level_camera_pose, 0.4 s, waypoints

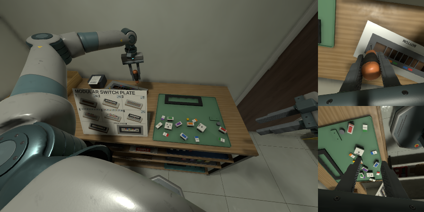R 410 389 219, -38 90 19, -45 0 -89, 46. L -163 470 656, 0 100 -1, -98 0 -21, 32. Base. Head 27 50. Camera 671, 0 77 64, 100 0 0
R602597305462590519455500411046 L459618414500600499402500479032 B500500500 E500500

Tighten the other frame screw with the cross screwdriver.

L459616414500600500463500407023
